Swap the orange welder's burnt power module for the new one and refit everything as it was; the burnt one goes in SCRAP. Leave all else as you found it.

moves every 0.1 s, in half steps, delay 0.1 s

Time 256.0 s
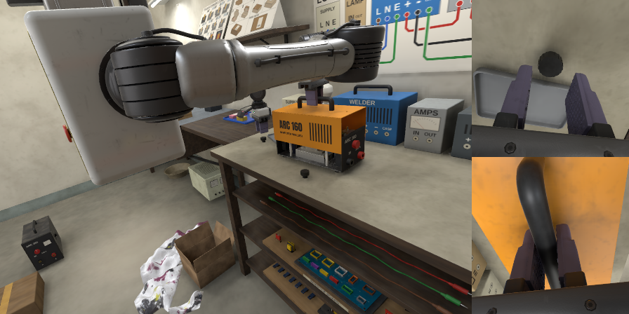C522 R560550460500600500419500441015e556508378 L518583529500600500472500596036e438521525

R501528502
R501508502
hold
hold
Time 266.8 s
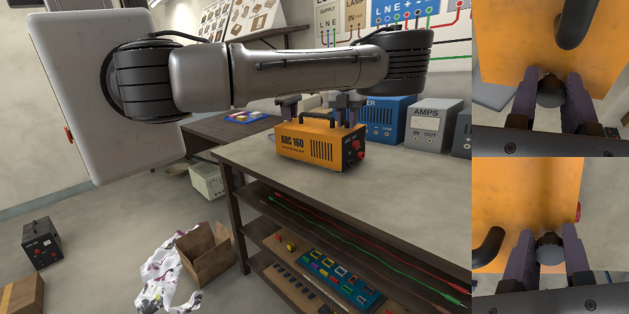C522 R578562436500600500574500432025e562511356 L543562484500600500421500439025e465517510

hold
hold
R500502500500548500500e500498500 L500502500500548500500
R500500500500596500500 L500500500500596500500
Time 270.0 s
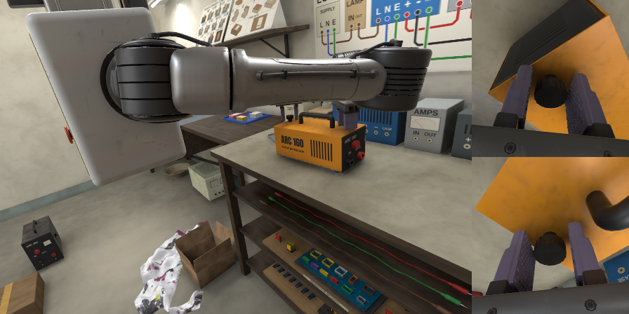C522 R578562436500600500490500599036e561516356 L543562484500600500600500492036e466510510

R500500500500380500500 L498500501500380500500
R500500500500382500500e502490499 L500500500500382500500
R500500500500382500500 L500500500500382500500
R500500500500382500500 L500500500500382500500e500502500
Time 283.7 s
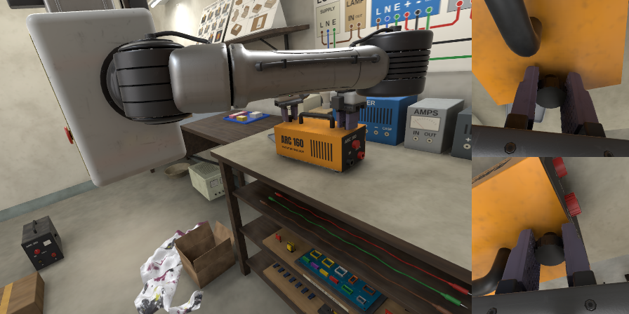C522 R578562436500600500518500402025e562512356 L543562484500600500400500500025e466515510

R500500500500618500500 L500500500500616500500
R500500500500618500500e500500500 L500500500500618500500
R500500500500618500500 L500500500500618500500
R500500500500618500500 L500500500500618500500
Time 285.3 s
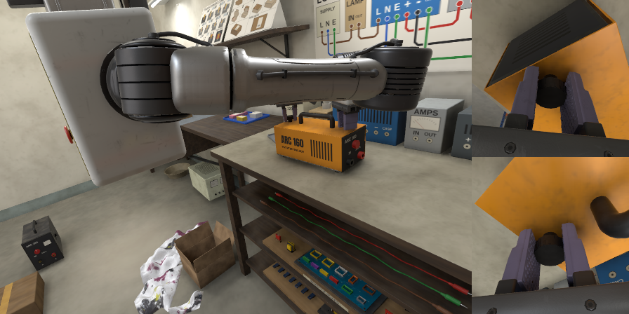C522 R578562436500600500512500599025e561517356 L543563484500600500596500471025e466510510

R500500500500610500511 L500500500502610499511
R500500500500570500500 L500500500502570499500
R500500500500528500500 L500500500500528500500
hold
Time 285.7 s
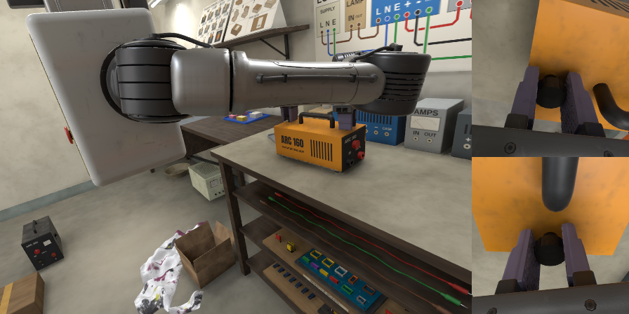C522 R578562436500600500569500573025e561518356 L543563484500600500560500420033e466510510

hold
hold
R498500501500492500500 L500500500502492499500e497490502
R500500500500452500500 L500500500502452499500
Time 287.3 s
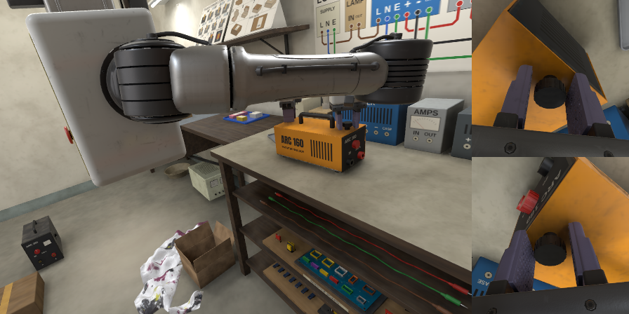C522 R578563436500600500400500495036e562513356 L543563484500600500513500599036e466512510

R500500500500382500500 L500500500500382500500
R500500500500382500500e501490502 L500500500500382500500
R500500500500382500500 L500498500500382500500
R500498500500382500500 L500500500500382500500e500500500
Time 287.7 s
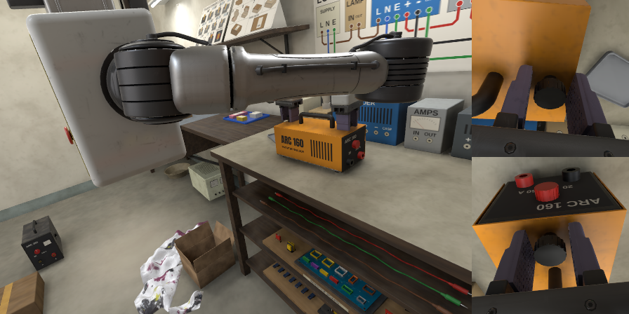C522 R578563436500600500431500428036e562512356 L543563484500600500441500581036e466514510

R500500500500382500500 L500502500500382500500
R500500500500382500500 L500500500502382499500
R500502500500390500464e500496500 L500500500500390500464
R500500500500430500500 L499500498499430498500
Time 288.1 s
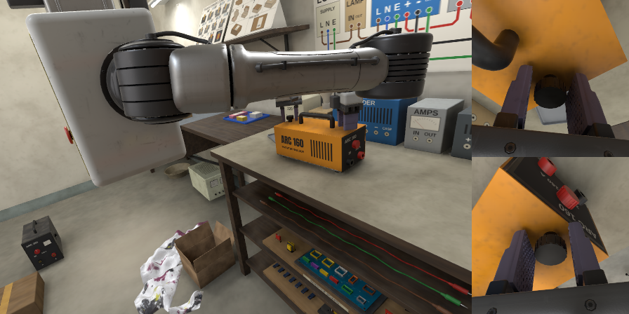C522 R578562436500600500519500402036e562511356 L543563484500600500400500498036e466515510

R500500500500472500500 L500500500
L500500500500496500500
hold
hold
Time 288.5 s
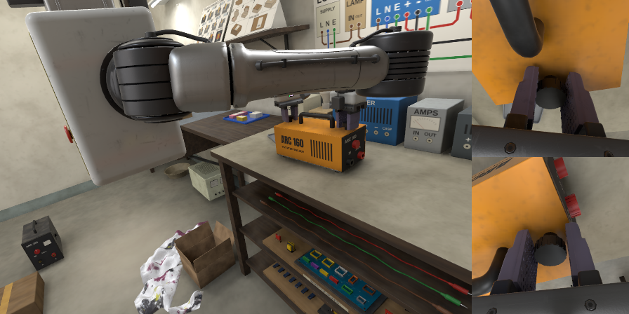C522 R578563436500600500540500408026e562511356 L543563484500600500403500477025e465516510

R500500500500508500500 L498500501500508500500
R500500500500548500500 L498500501500548500500
R500500500500592500500e500502500 L498500501500592500500
R500500500500614500500 L498500501500614500500
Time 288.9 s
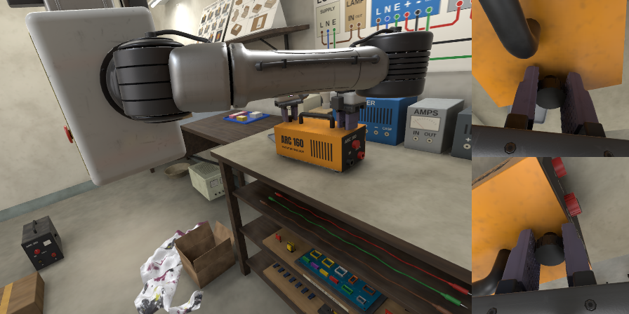C522 R578563436500600500517500402025e562511356 L543563484500600500400500500025e465515510

R500500500500616500500 L498500501500618500500e500488503
R500500500500618500500 L500500500500618500500
R500500500500618500500e500502500 L500500500500618500500
R500500500500618500500 L500500500502618499500
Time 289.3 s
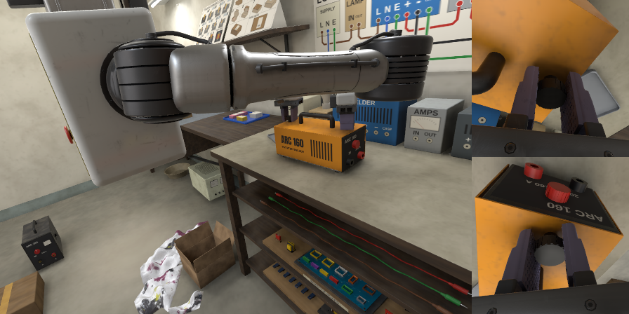C522 R578563436500600500437500422025e562513356 L543563484500600500434500575025e466514510

R500500500500618500500 L500500500502618499500
R500500500500618500500e500502500 L500500500500618500500e498490501
R500500500500618500500 L500500500500618500500
R500500500500618500500 L500500500500618500500
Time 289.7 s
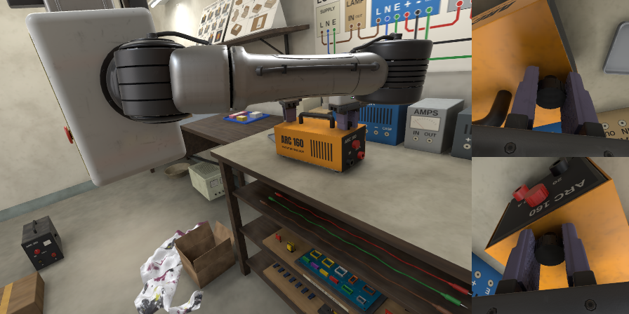C522 R578563436500600500400500497025e562513356 L543563484500600500514500599025e466512510

R500500500500618500500 L500500500500618500500
R500500500500618500500e500504500 L500500500500618500500e498490501
R500500500500618500500 L500500500500618500500
R500500500500618500500 L500500500500618500500
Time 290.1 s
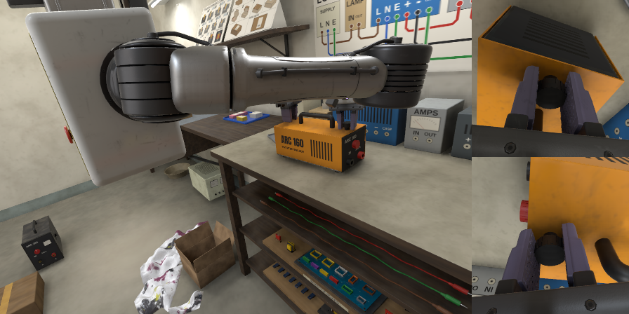C522 R578563436500600500433500574025e561515356 L543563484500600500585500553025e466511510

R500500500500618500500e499506498 L500500500500618500500
R500500500500620500500 L500500500500618500500
R500500500500620500500 L500500500500618500500e498492501
R500500500500618500500 L500500500500620500500
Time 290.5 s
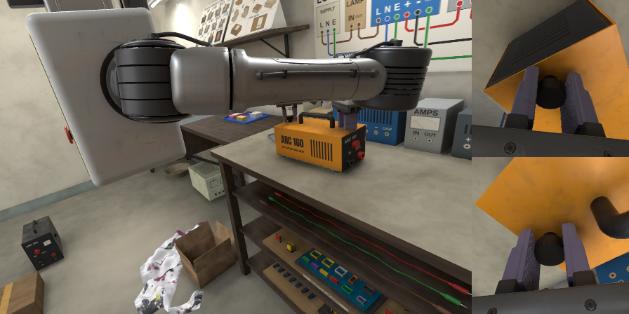C522 R578563436500600500513500599025e561517356 L543563484500600500596500471025e466510510

R500500500500608500511 L500500500500610500511
R500500500500570500500 L500500500500570500500
R500500500500528500500 L500500500500528500500
hold
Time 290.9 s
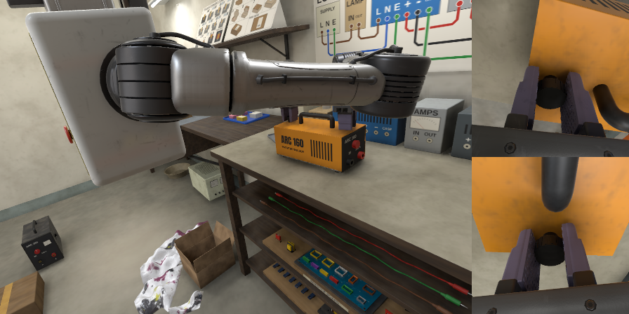C522 R578562436500600500569500573031e561518356 L543563484500600500559500420028e466510510

hold
hold
hold
hold
R500500500500452500500e502488499 L500500500500452500500e500494503
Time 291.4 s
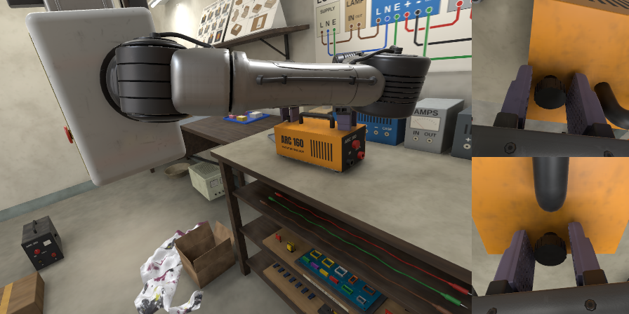C522 R578563436500600500569500572036e561518356 L543563484500600500559500419036e466510510

R500500500500404500500 L500500500500404500500
R500498500500384500500 L500498500500382500500
R500500500500382500500 L498500501500382500500
R500500500500382500500e502488499 L498500501500382500500e498502501
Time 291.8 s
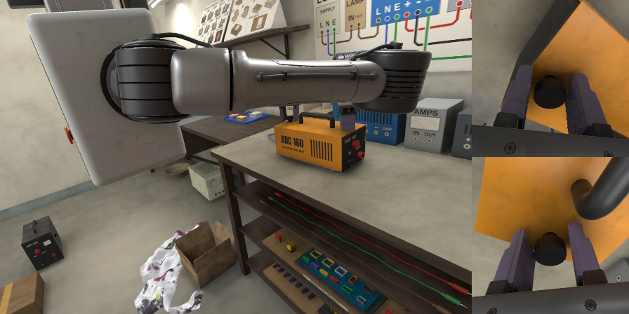C522 R578563436500600500511500599036e561517356 L543563484500600500596500472036e466511510

R500500500500382500500 L500500500500382500500
R500498500500382500500 L502500499500382500500
R500500500500380500500 L500502500500382500500e502504499
R500500500500382500500 L499500498500382500500
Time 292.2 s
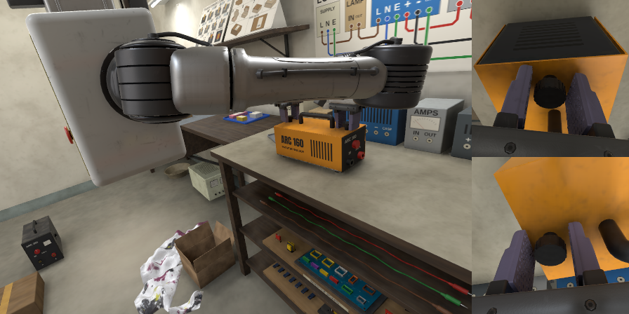C522 R578563436500600500440500580036e561515356 L543563484500600500589500545036e466511510

R500500500500382500500e501492502 L500500500500382500500
R500500500500382500500 L500500500500382500500
R500500500500382500500 L500500500500382500500e500502500
R500500500500382500500 L500500500500382500500
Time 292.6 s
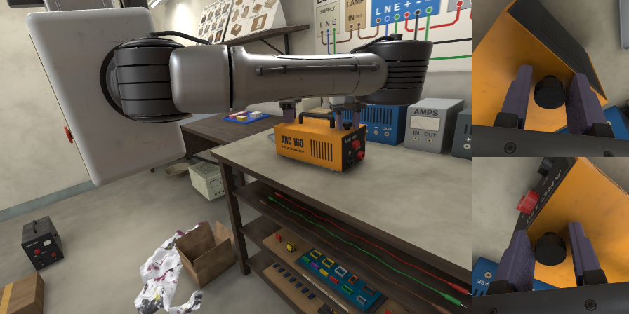C522 R578563436500600500400500495036e562514356 L543563484500600500513500599036e466512510

R500500500500382500500e501492502 L500500500500382500500
R500500500500382500500 L500500500500382500500
R500500500500382500500 L500500500500382500500
R500500500500382500500e501490502 L500500500500382500500e500502500
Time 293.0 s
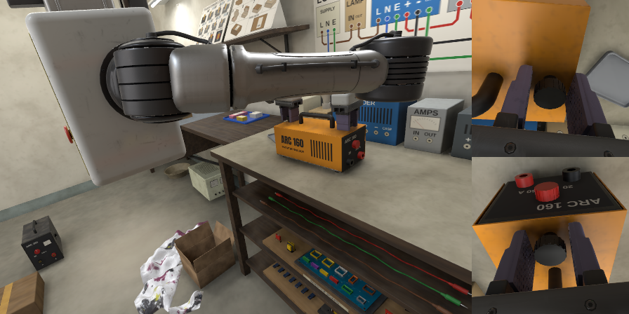C522 R578563436500600500439500421036e562513356 L543563484500600500433500574036e466514510

R500500500500384500500 L500500500500382500500
R500498500500382500500 L500498500500382500500
R500500500500390500464 L500502500500390500464
R500502500500430500500 L500502500500430500500
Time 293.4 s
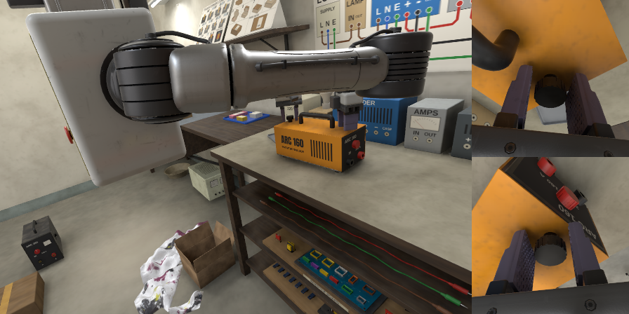C522 R578562436500600500519500402036e562511356 L543563484500600500400500498036e466516510

R500502500500474500500 L500500500500474500500
hold
hold
R500500500500500500500
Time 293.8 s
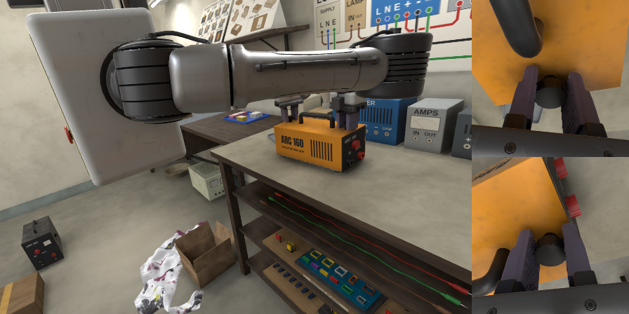C522 R578563436500600500539500408026e562511356 L543563484500600500403500477026e466516510

R500500500500506500500 L500500500502506499500
R500500500500544500500e500494500 L500500500500544500500e500490503
R500500500500586500500 L500500500500586500500
R500500500500606500500 L500500500500606500500
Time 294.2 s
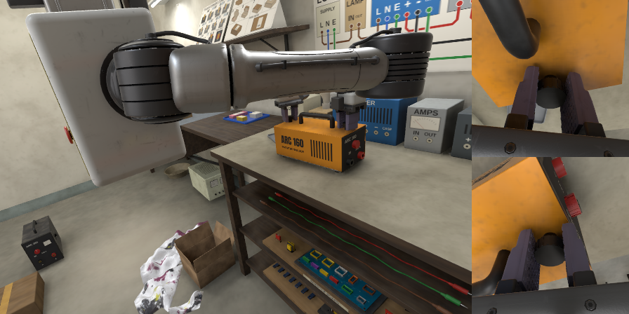C522 R578563436500600500519500402025e562511356 L543563484500600500400500499025e466515510

R500500500500608500500 L500500500500608500500
R500500500500610500500e500502500 L500500500500608500500e498492501
R500500500500610500500 L500500500500610500500
R500500500500610500500 L500500500500610500500
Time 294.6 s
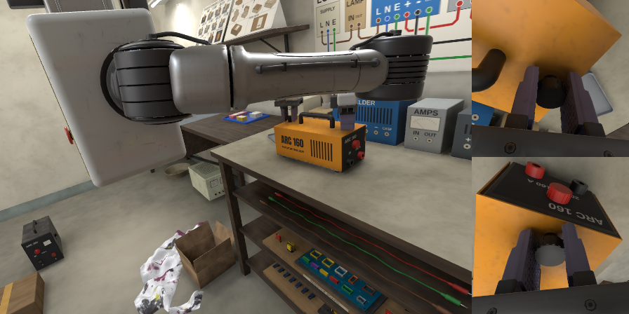C522 R578563436500600500443500418025e562512356 L543563484500600500429500570025e466514510

R500500500500610500500 L500500500500610500500e501488502
R500500500500610500500e500502500 L500500500500612500500
R500500500500610500500 L500500500500610500500
R500500500500610500500 L500500500500610500500
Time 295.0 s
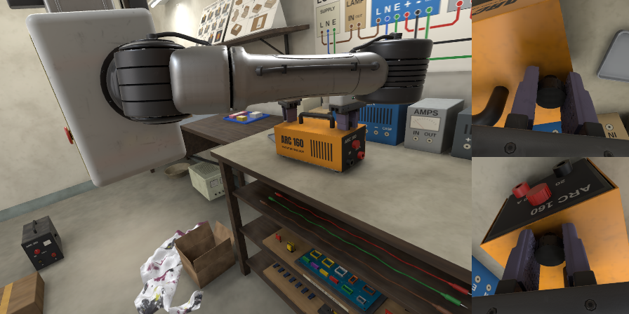C522 R578563436500600500401500483025e562513356 L543563484500600500501500600025e466512510

R500500500500610500500 L498500501500610500500
R500500500500610500500e500500500 L498500501500610500500
R500500500500610500500 L498500501500610500500
R500500500500610500500 L500500500500610500500e498492501
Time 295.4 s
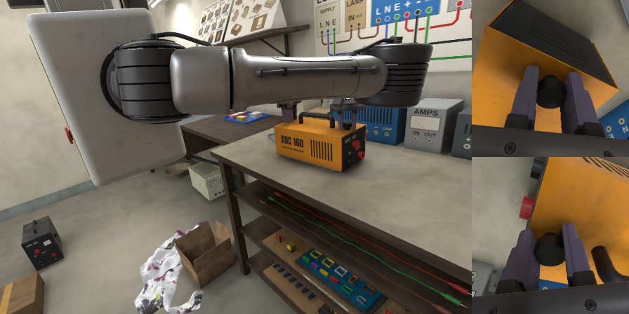C522 R578563436500600500420500559025e562514356 L543563484500600500573500569025e466512510

R500500500500610500500 L500500500500610500500
R500500500500610500500 L500500500500610500500
R500500500500602500500 L498500501500602500500
R500500500500566500500 L498500501500566500500
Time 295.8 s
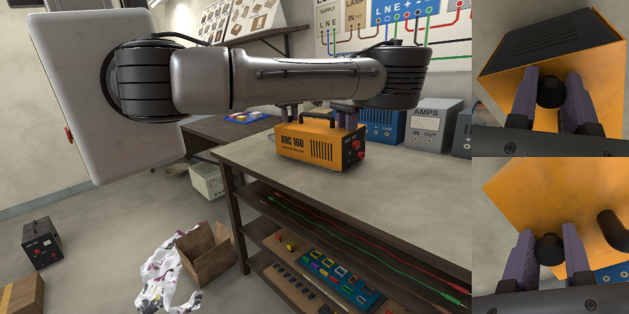C522 R578563436500600500486500599025e561517356 L543563484500600500600500496025e466511510

R500500500500526500500 Le503492500
Re502492499
hold
hold
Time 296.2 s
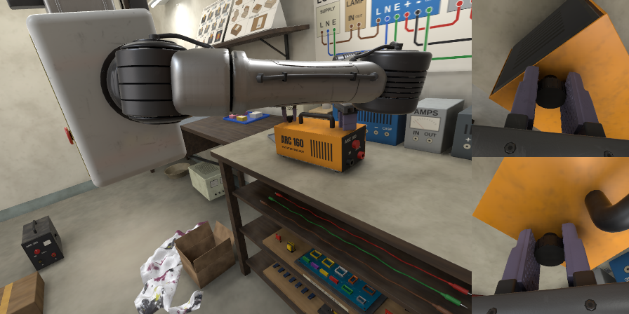C522 R578563436500600500506500600025e561516356 L543563484500600500597500477025e466510510

R500500500500522500500 L500500500500522500500
R500500500500544500500 L500500500502544499500
R500500500500554500500 L500500500502554499500
R500500500500554500500 L500500500500554500500
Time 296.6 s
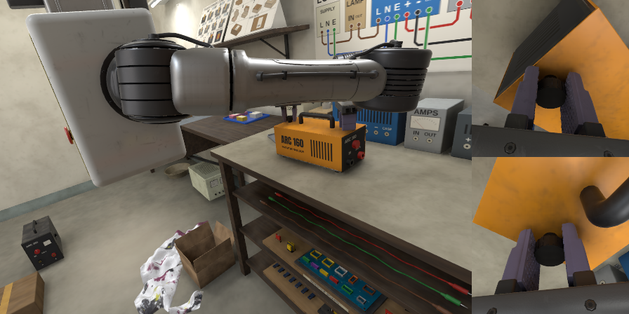C522 R578563436500600500525500597025e561517356 L543563484500600500591500458025e466510510

R500500500500556500500 L500500500500556500500
R500500500500554500500 L500500500500554500500
R500500500500542500500 L500500500500542500500
R500500500500484500500 L500500500500484500500
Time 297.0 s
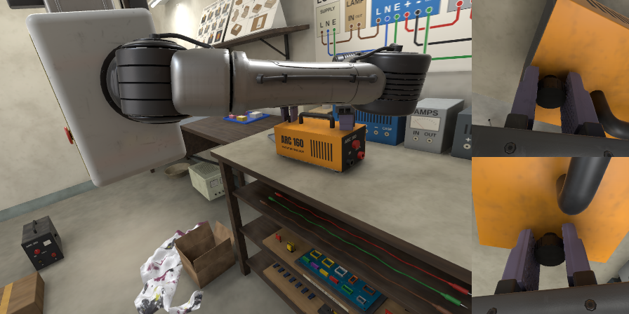C522 R578563436500600500555500583026e561518356 L543563484500600500572500431025e466510510

hold
hold
hold
hold
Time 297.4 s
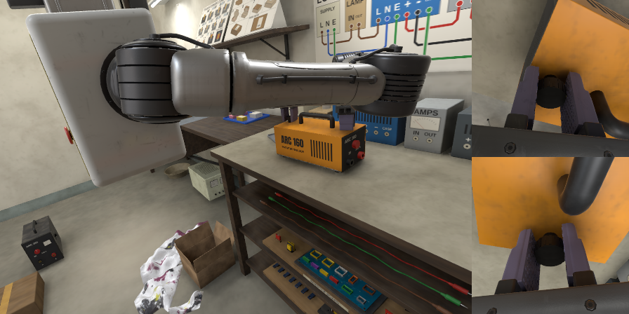C522 R578563436500600500550500586025e561518356 L543563484500600500576500435025e466511510

R500500500500498500511 L500500500500496500511
hold
hold
hold
hold
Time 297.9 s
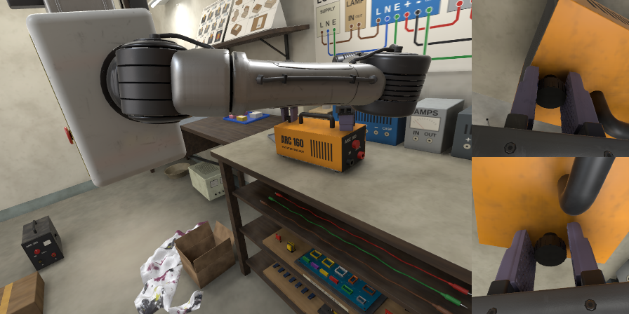C522 R578563436500600500550500587036e561518356 L543563484500600500576500436029e466511510

hold
R500494500 L500496500
R500484500 L500484500
R500472500 L500472500
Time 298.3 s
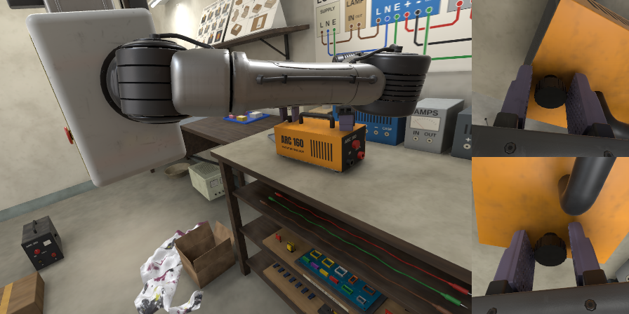C522 R578562436500600500550500587036e561517356 L543562484500600500577500436036e466510510

R500464500 L500464500
R497456490500496500514 L491458502500500500514
R490444473500490500500 L474442502e481464519
R480438445500480500500e510466443 L448436503
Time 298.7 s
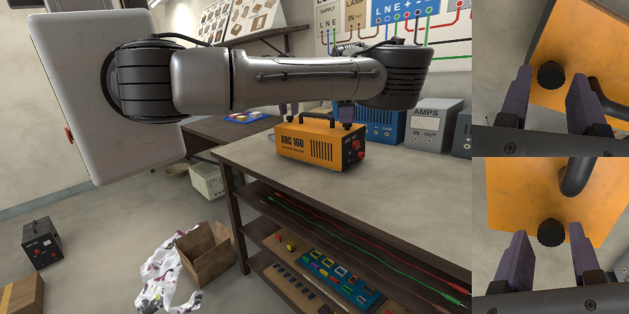C522 R577554435500600500548500588036e562514353 L542554484500600500577500436036e464505513

R467442415500470500500 L416444507
R460450395498464501500 L396452507
R457460390498462501500 L390460506
R462464401498464501500 L402462508
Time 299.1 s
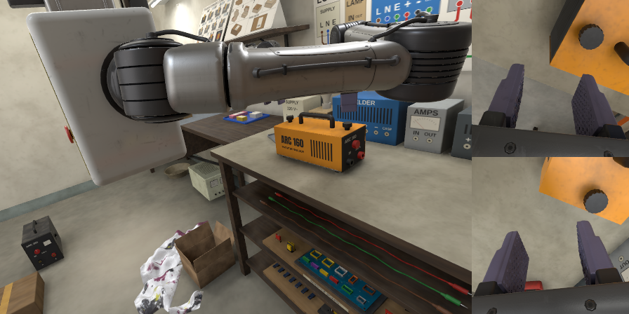C522 R570542417500600500528500596050e563508333 L524542485501600500577500436050e448499523

R473472426498472501500 L426472507
R483482453498484501500 L455482503
R492490479 L481492501
R498498494500498500500 L496498501
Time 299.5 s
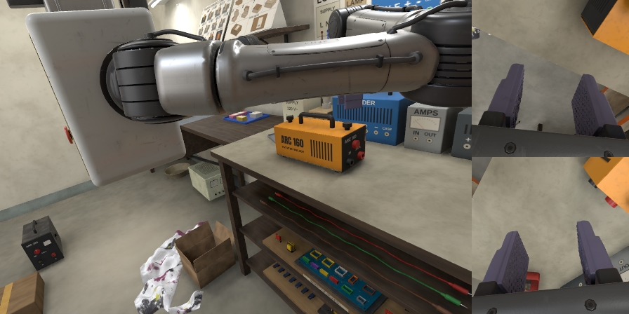C522 R565537403500600500511500599050e562507323 L510537486501600500577500436050e439497527

hold
hold
hold
hold
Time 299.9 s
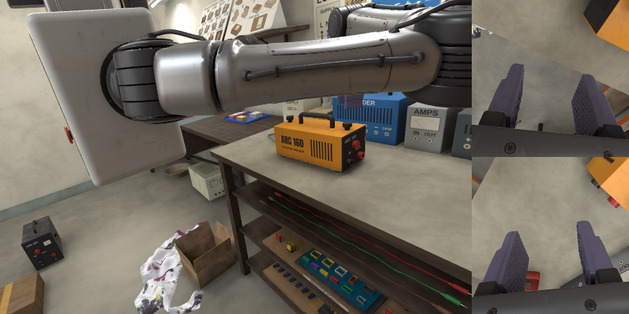C522 R565537403501600500510500599050e562507323 L510537486500600500577500436050e439497527

hold
hold
hold
hold
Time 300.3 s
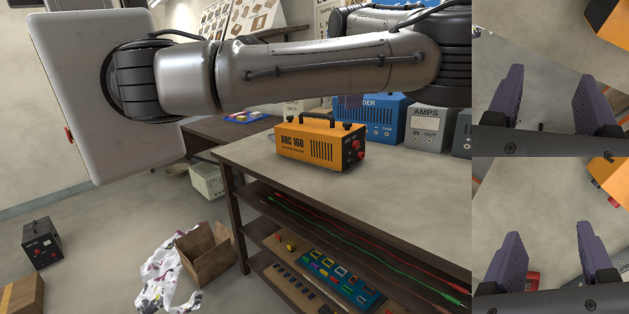C522 R565537403500600500510500599050e562507323 L510537486500600500577500436050e439497527

hold
hold
hold
hold
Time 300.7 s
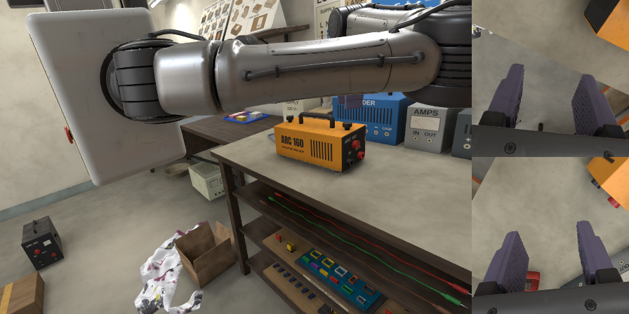C522 R565537403500600500510500599050e562507323 L510537486500600500577500436050e439497527

done
